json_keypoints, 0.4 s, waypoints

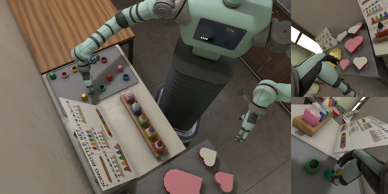R 324 -522 58, 0 1 -100, 88 48 0, 38, tips 12 14 104, 18 65 105, 3 64 105. L 375 209 245, 0 0 -100, -100 0 0, 81, tips 13 10 103, 18 -89 104, 3 -90 105. Base. Camera 800 -135 1137, -44 -8 -90, -31 95 7
{"right": {"points": [324.6, -523.0, 178.3, 299.2, -536.3, 58.3, 349.8, -508.5, 58.4], "thumb": [12.4, 14.0, 104.3], "index": [17.5, 64.5, 105.3], "middle": [3.0, 64.1, 105.0]}, "left": {"points": [374.9, 208.7, 364.5, 324.2, 208.7, 244.7, 424.8, 208.8, 244.4], "thumb": [12.7, 10.3, 103.3], "index": [17.8, -89.1, 104.3], "middle": [3.4, -89.6, 105.2]}, "base": [0.0, 0.0, 0.000]}

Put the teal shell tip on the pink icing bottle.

{"right": {"points": [324.0, -522.8, 139.6, 298.5, -536.5, 19.7, 349.2, -508.7, 19.6], "thumb": [12.5, 13.8, 104.3], "index": [17.5, 64.3, 105.3]}, "left": {"points": [374.5, 208.8, 364.7, 324.1, 208.7, 244.7, 424.7, 208.8, 244.6]}, "base": [0.2, 0.1, 0.001]}
